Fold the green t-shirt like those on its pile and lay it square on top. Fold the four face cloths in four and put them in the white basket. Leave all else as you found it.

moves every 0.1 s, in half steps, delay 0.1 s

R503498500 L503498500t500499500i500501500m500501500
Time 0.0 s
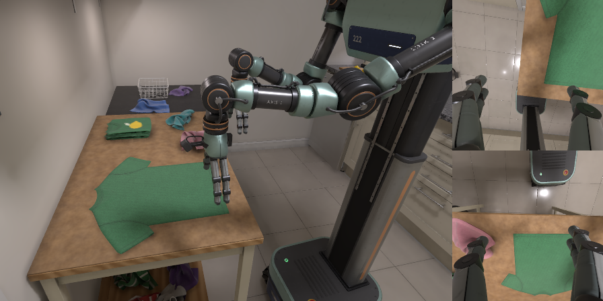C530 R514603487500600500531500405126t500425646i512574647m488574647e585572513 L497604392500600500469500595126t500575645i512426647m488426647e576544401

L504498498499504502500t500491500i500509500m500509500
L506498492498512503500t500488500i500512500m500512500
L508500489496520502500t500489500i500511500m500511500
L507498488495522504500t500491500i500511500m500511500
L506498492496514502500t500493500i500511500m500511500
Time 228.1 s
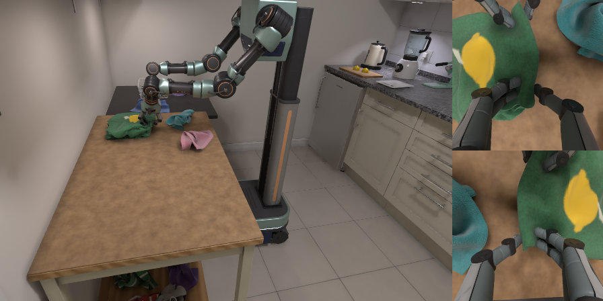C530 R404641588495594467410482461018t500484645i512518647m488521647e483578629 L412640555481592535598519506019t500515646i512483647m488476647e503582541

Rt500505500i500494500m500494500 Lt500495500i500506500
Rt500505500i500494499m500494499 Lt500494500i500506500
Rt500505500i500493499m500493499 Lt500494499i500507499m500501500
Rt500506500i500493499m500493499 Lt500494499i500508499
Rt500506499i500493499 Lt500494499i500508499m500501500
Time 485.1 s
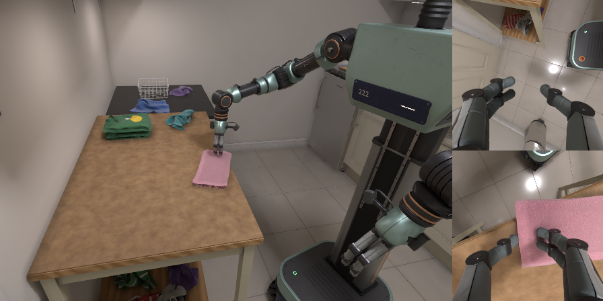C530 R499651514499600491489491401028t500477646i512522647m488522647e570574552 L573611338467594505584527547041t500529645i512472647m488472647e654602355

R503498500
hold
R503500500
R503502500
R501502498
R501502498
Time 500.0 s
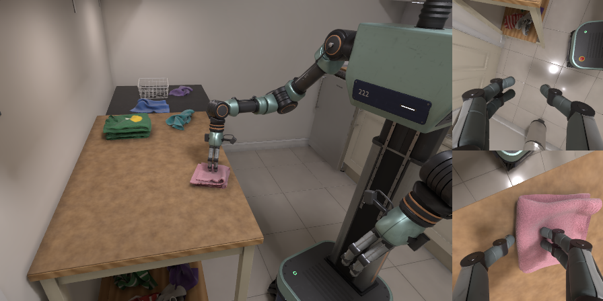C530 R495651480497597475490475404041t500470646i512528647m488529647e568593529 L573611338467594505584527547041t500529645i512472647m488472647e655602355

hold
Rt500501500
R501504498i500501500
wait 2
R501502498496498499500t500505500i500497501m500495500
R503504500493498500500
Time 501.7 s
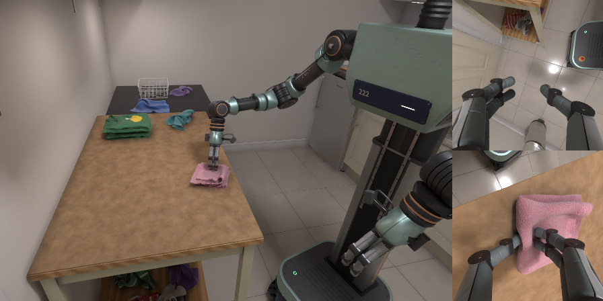C530 R495651481497592460491460409019t500481645i512518647m488517647e569589535 L573611338467594505584527547041t500529645i512472647m488472647e654602355

Rt500504501i500494500m500494500
Rt500505500i500494499m500493499
R503504500t500505500i500493499m500493499
Rt500506500i500493499m500492499
Rt500501500i500493499m500492499
Ri500493499m500497498
Ri500492499
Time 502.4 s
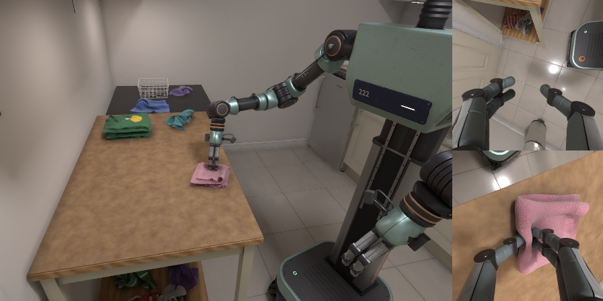C530 R495651480496591459491459409010t500485647i512513648m488513649e570589536 L573611338467594505584527547041t500529645i512472647m488472647e654602355

Rt500508497i500493497m500491496
Rt500518492i500486493m500483493
Rt500527486i500479489m500476490
Rt500528484i500478488m500475488
Rt500527485i500479489
hold
R503498500
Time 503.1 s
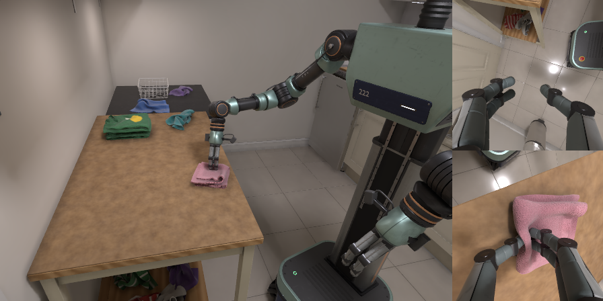C530 R495651480496591459491459409004t500488645i512509646m488510647e570589536 L573611338467594505584527547041t500529645i512472647m488472647e654602355

R502486497
R502472494m500477489
R501454491503502500500
R499444487506502499500
R499444484506500499500
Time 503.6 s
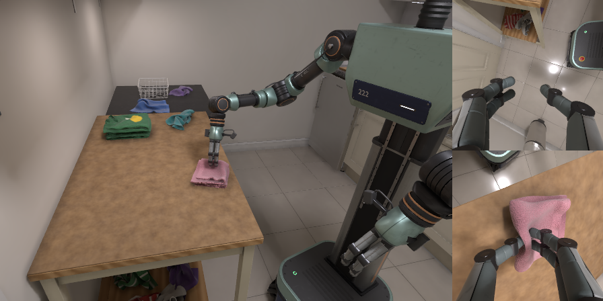C530 R495644479496592460490460409004t500488645i512509646m488509647e569587537 L573611338467594505584527547041t500529645i512472647m488472647e655602355

R500444483507500500500
R500444483507500500500
R499444484507500498500
R501444488507500498500
R501442491507500500500
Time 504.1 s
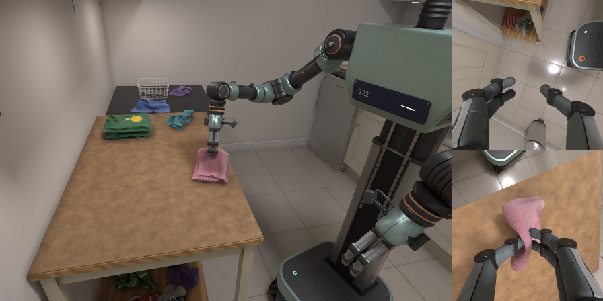C530 R494629474497594466489466406004t500488645i512509646m488509647e564586535 L573611338467594505584527547041t500529645i512472647m488472647e655602355

R501442496
R502442497506500499500
R502442497
R501440496506500499500
R501442498
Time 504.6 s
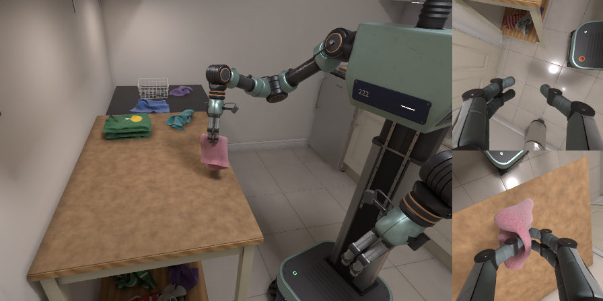C530 R494614473497596471489471405004t500488645i512509646m488509647e558583534 L573611339467594505584527547041t500529645i512472647m488472647e655602355

R501450498503498500500
R503460500503498500500
R503474500503500500500
hold
R502496501
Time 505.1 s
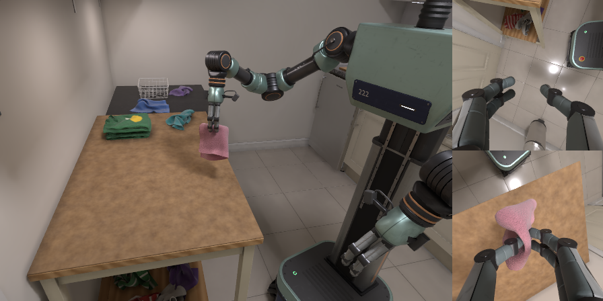C530 R494603473498597474489474404004t500488645i512509646m488509647e553580532 L573611338467594505584527547041t500529645i512472647m488472647e655602355

hold
hold
hold
hold
hold
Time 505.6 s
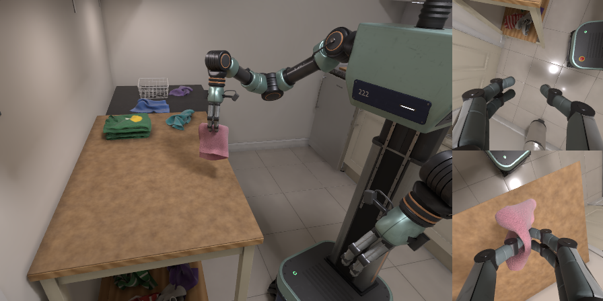C530 R494603473498597474490474404004t500488645i512509646m488509647e553580532 L573611338467594505584527547041t500529645i512472647m488472647e655602355

hold
hold
hold
hold
hold
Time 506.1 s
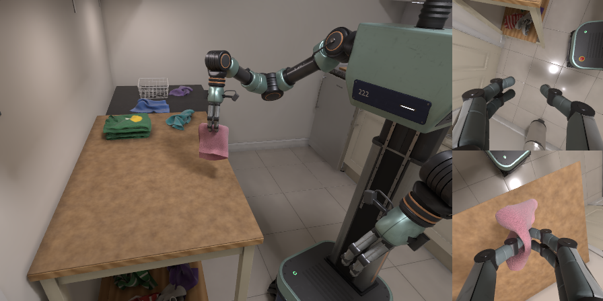C530 R494603473498597474489474404004t500488645i512509646m488509647e553580532 L573611338467594505584527547041t500529645i512472647m488472647e655602355

hold
hold
hold
hold
B500498500
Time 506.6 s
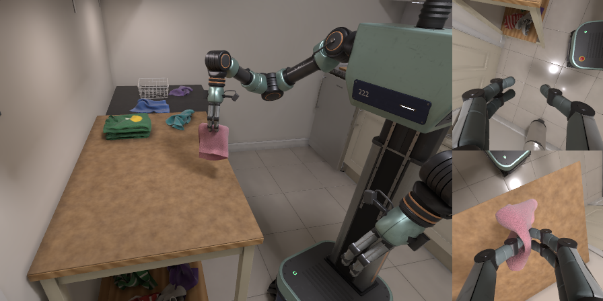C530 R494603473498597474489474404004t500488645i512509646m488509647e553580532 L573611338467594505584527547041t500529645i512472647m488472647e655602355

B499494499
B499489498
B498483498
B498477497
R501500506 B497472496
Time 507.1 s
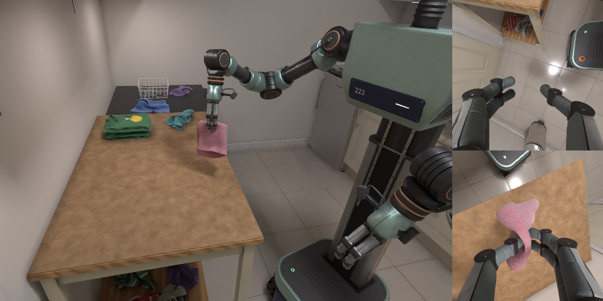C530 R492603479497597474489474404004t500488645i512509646m488509647e551580536 L571612344467594506584527546041t500529645i512472647m488472647e652602359

B496467496
B495462495
B495458494
B495453493
B495448493
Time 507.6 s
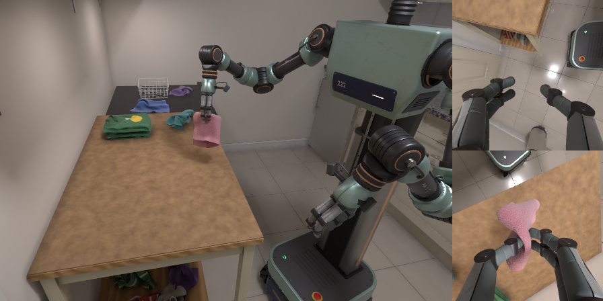C530 R485603501497597474487474404004t500488645i512509646m488509647e546580556 L561611364467594506585527545041t500529645i512472647m488472647e644602377

B494444493
B493441492
B492437491
B492434491
B493434491
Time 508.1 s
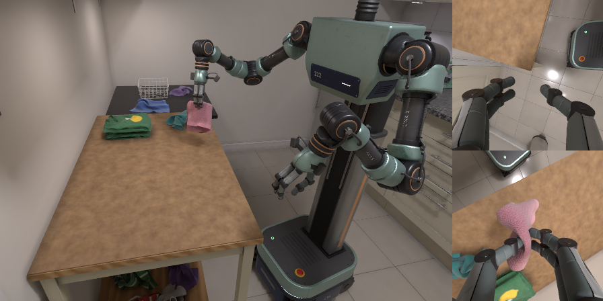C530 R474603536496597474484474405004t500488645i512509646m488509647e537580588 L546611397467594507587527542041t500529645i512472647m488472647e630602406

B493432491
B492430491
B491428490
B491428490
B491426490
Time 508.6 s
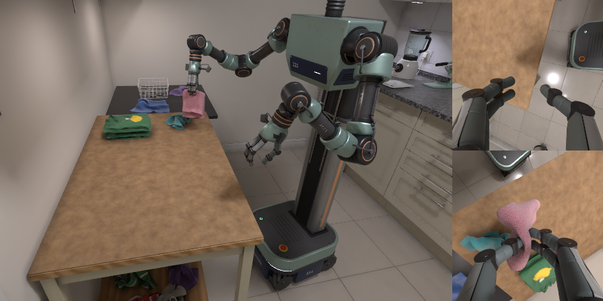C530 R463603578495597475481474405004t500488645i512509646m488509647e528580627 L530611437467594508588527539041t500529645i512472647m488472647e614602442

B492428490
B492430490
B492431491
B492431491
B493434491
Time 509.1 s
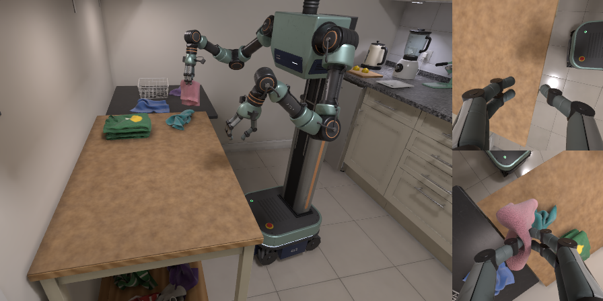C530 R453603622494597475477474406004t500488645i512509646m488509647e520580669 L515612478468594509589527536041t500529645i512472647m488472647e599602481

B493435491
B493438491
B493440492
B493444492
B494449493
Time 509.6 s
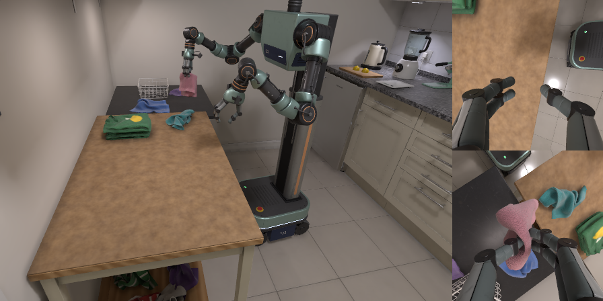C530 R446603661494597475474474407004t500488645i512509646m488509647e514580706 L503611515468594510591527533041t500529645i512472647m488472647e587602516

B495453493
B495457494
B496462495
B496467496
B497473496
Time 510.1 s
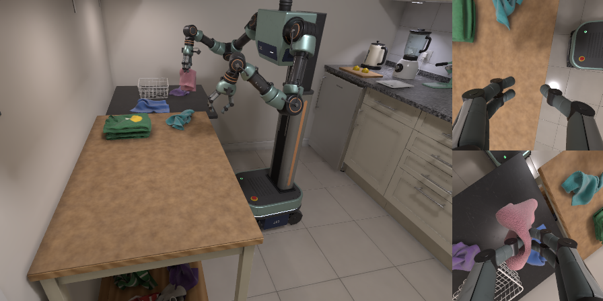C530 R441604688493596475472474408003t500488645i512509646m488509647e511580733 L495611541468594511591527530041t500529645i512472647m488472647e579602540

B497477497
B498483498
B499488499
B500494499
hold
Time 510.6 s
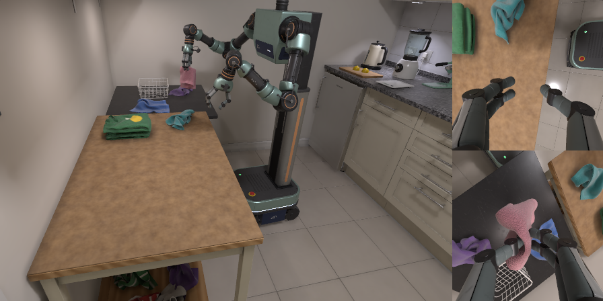C530 R440603699493597475471474408003t500488645i512509646m488509647e510580745 L492611552468594511592527530041t500529645i512472647m488472647e575602552

hold
hold
hold
hold
hold
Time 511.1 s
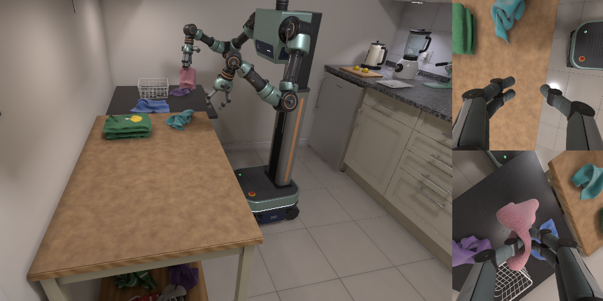C530 R440603699493597475471474408003t500488645i512509646m488509647e510580745 L492611552468594512592527530041t500529645i512472647m488472647e575602552

hold
hold
hold
hold
hold
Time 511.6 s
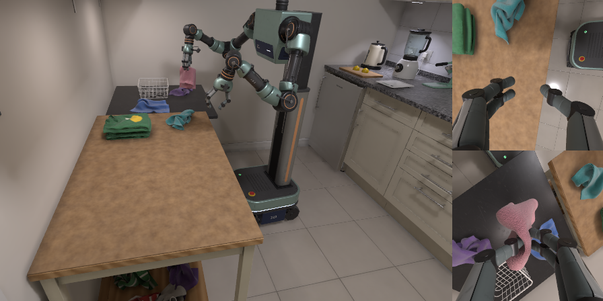C530 R440603699493597475471474408003t500488645i512509646m488509647e510580745 L492611552468594512592527530041t500529645i512472647m488472647e575602552

hold
hold
hold
hold
hold
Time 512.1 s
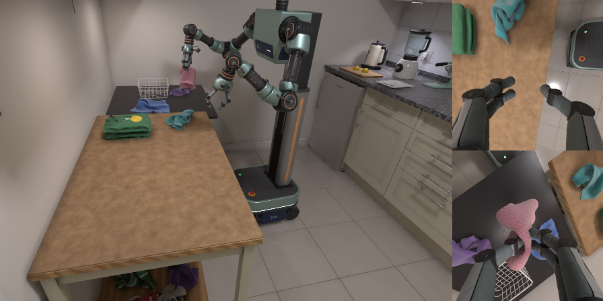C530 R440603699493597475471474408003t500488645i512509646m488509647e510580745 L492611552468594512592527530041t500529645i512472647m488472647e575602552

hold
hold
hold
hold
hold
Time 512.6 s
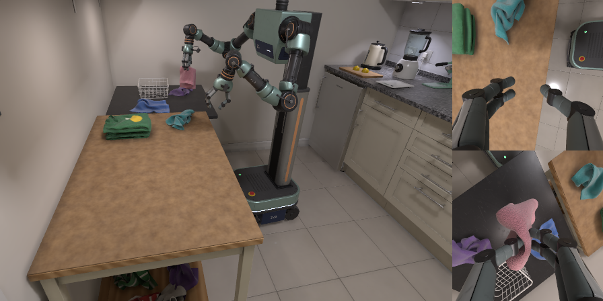C530 R440603699493597475471474408003t500488645i512509646m488509647e509580745 L492611552468594512592527530041t500529645i512472647m488472647e575602552

hold
hold
hold
hold
hold
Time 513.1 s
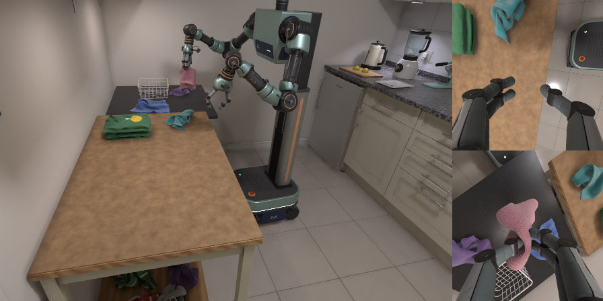C530 R440603699493597475471474408003t500488645i512509646m488509647e510580745 L492611552468594512592527530041t500529645i512472647m488472647e575602552

hold
hold
hold
hold
hold
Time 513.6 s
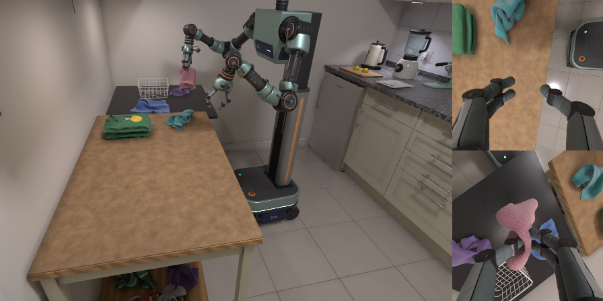C530 R440603699493597475471474408003t500488645i512509646m488509647e510580745 L492611552468594512592527530041t500529645i512472647m488472647e575602552

hold
hold
R492498487499496502500
R481500471498492503500
R467502454498490506500
R459502440497486508500
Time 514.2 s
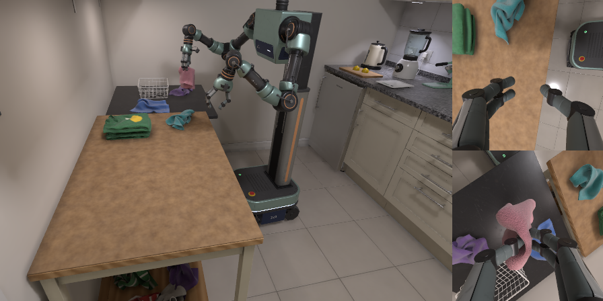C530 R438604696492596474474473407003t500488645i512509646m488509647e507582741 L492611552468594511592527530041t500529645i512472647m488472647e575602552

R461502432497484508500
R464502431496484509500
R468500429496482509500
R473500428496482509500
R481500424496482509500
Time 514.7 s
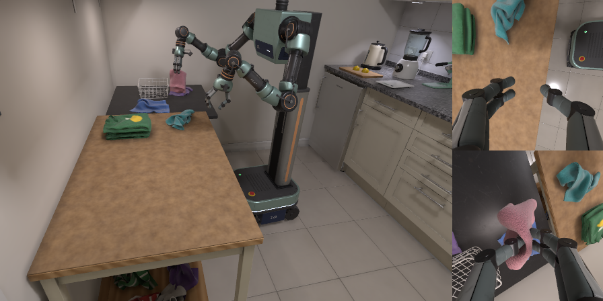C530 R427605678490595469490468406003t500489645i512509646m488509647e499588717 L492611552468594512592527530041t500529645i512472647m488472647e575602552

R487500423496482509500
R493498421496482505500
R498496422499484502500
R501496421500486500500
R502498422498486499500
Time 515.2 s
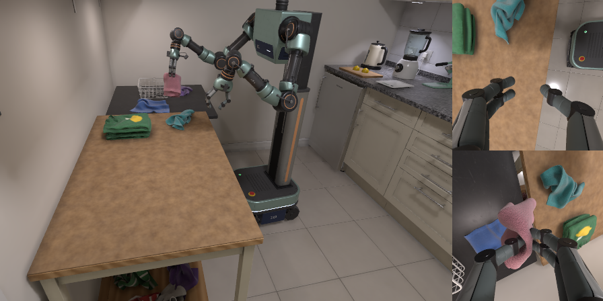C530 R423605657491593464508465407003t500489645i512509646m488509647e495588697 L492611552468594512592527530041t500529645i512472647m488472647e575602552

R505498422497486500500
R508498424497486500500
R511496424498488499500
R513498421498488499500
R515498422500486500500
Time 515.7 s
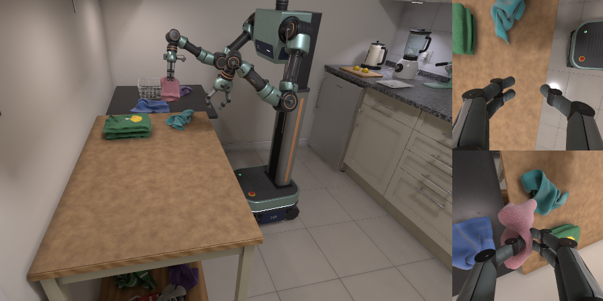C530 R424605635497593462519464409003t500489645i512509646m488509647e495585679 L492611552468594512592527530041t500529645i512472647m488472647e575602552

R517498426500488500500
R516496440497490500500
R514498461498492499500
R507498483
hold
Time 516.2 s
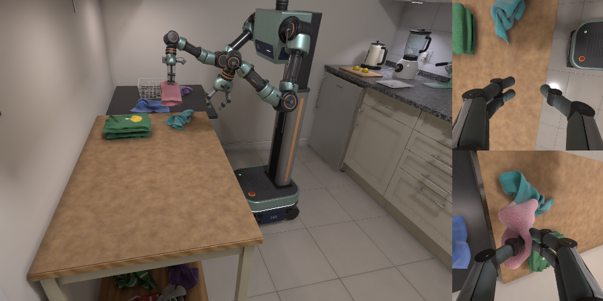C530 R428605617501592462528463411003t500489645i512509646m488509647e496580667 L492611551468594512592527530041t500529645i512472647m488472647e575602552

R500498503499500502500
hold
hold
R503498502
hold
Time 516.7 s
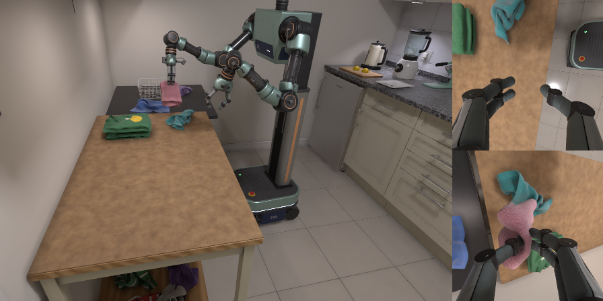C530 R428605616501592461528463412003t500489645i512509646m488509647e496580666 L492611551468594512592527530041t500529645i512472647m488472647e575602552

hold
B501496500
B503488499
B505477498
B506468497
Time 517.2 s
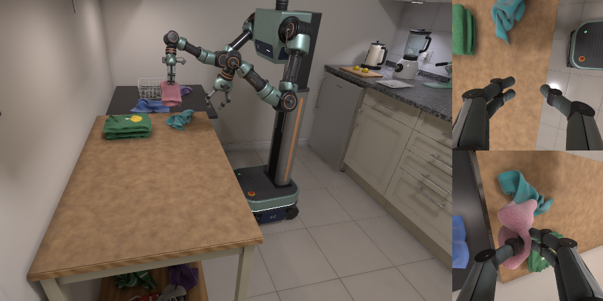C530 R427605617501592462528463411003t500489645i512509646m488509647e495580668 L491612553468594512592527530041t500529645i512472647m488472647e574602554

B508459496
B510451495
B512445495
B512441494
B513437494
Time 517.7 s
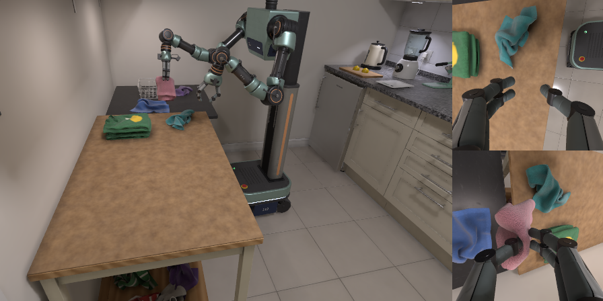C530 R415605641500592462527463411003t500489645i512509646m488509647e484580691 L478611576468594512592527528041t500529645i512472647m488472647e561602575

B513436494
B514434494
B513435493
B513436493
B513439494
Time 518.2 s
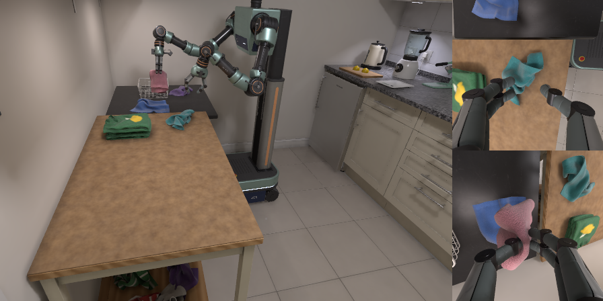C530 R397605677500592461525463411003t500489645i512509646m488509647e467580725 L458611610469594513593527526041t500529645i512472647m488472647e542602608

B512445495
B510451496
B508458496
B507465496
R504496498 B505475497
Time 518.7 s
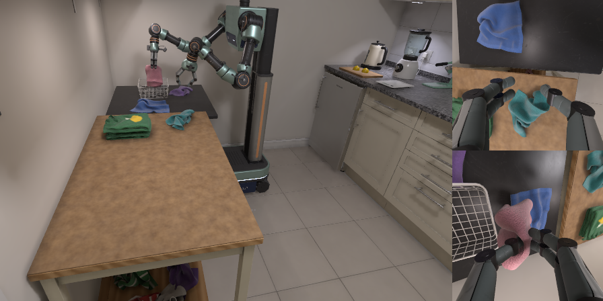C530 R383605708499592461523462410003t500489645i512509646m488509647e454580753 L443611639469594513593527524041t500529645i512472647m488472647e526602635

B504484499
hold
hold
hold
hold
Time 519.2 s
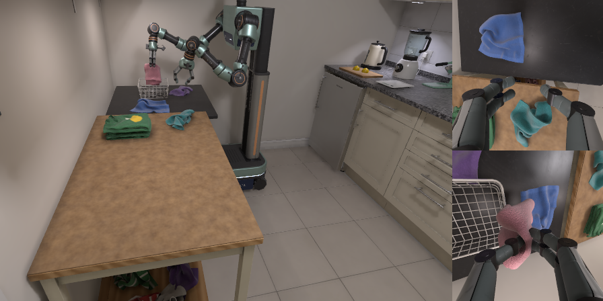C530 R379605715499592461522462410003t500489645i512509646m488509647e451580761 L439611647469594513593527524041t500529645i512472647m488472647e522602642

hold
hold
hold
hold
hold
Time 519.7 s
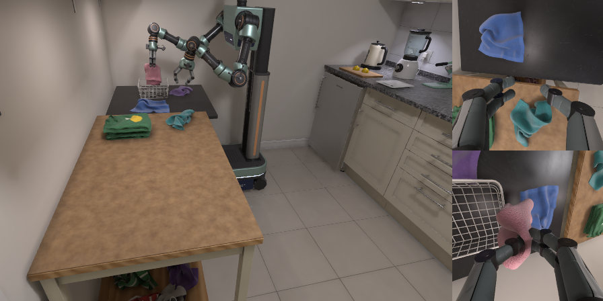C530 R379605715499592461522463410003t500489645i512509646m488509647e451580761 L439611647469594514593527524041t500529645i512472647m488472647e522602642

hold
hold
hold
hold
hold
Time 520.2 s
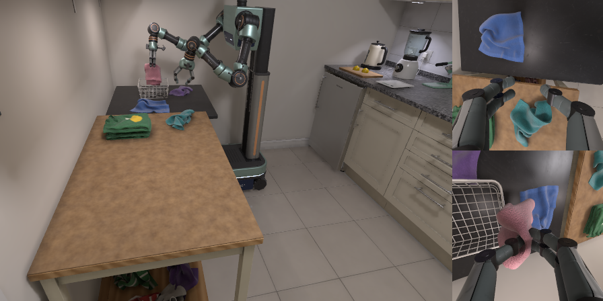C530 R379605715499592461523463410003t500489645i512509646m488509647e451580761 L439611646469594514593527524041t500529645i512472647m488472647e522602642

hold
hold
hold
hold
hold
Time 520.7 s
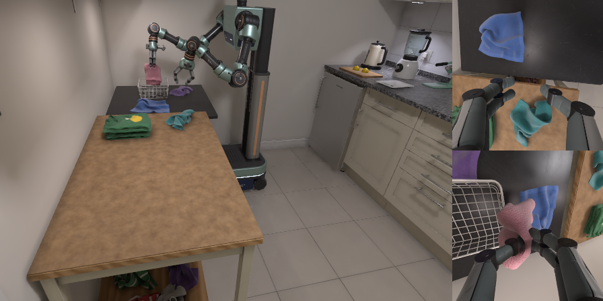C530 R379605715499592461523463410003t500489645i512509646m488509647e451580761 L439611646469594514593527524041t500529645i512472647m488472647e522602642

hold
hold
hold
hold
hold
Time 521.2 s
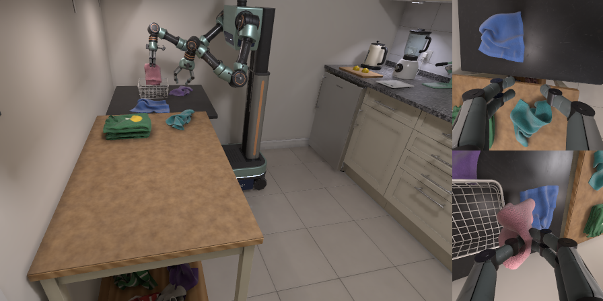C530 R379605715499592461523463410003t500489645i512509646m488509647e451580761 L439611646469594514593527524041t500529645i512472647m488472647e522602642

hold
hold
R503502492
R505508484
R506516475497502500500
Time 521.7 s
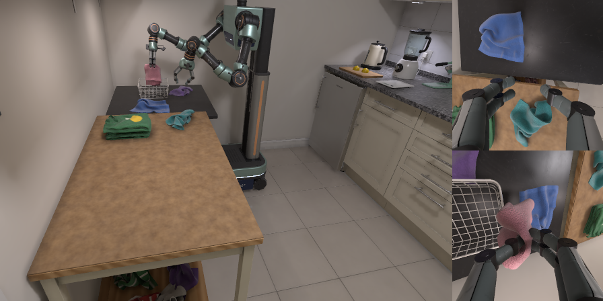C530 R380606713499592461523463410003t500489645i512509646m488509647e451580760 L439611646469594514593527524041t500529645i512472647m488472647e522602642

R508522469496502502500
R510526470
R507532473496502502500
R504536481496502502500
R504540491496502502500
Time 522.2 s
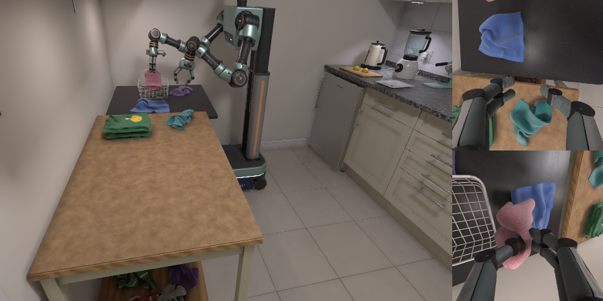C530 R381614705497591459521460411003t500489645i512509646m488509647e454582756 L439611646469594514593527524041t500529645i512472647m488472647e522602642

R502540501496502502500
R499542512494500501500
R497538520
R497538525496500499500t500525486
R495530531496500499500
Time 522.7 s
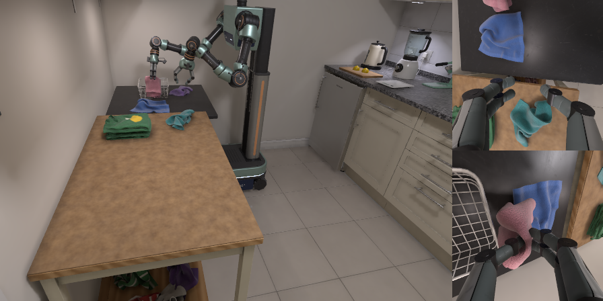C530 R380625707496590456521457412003t500489645i512509646m488509647e457585759 L439611646469594514593527524041t500529645i512472647m488472647e522602642

R493520537496500499500
R492514541496500499500
R494512542
R493510544497500500500
R493510544496500499500
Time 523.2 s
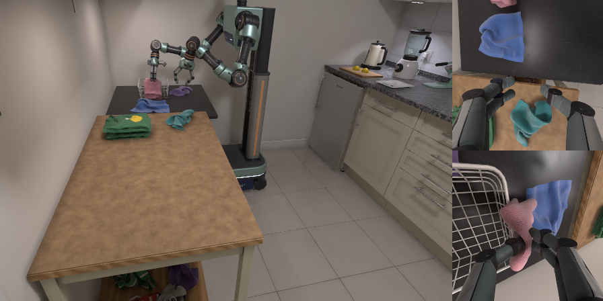C530 R378631717497588453521454414003t500489645i512509646m488509647e456588767 L439611646469594514593527524041t500529645i512472647m488472647e522602642

R491512546
R491512543497500500500
R491514543496500499500
R494516542
R492516541498500499500
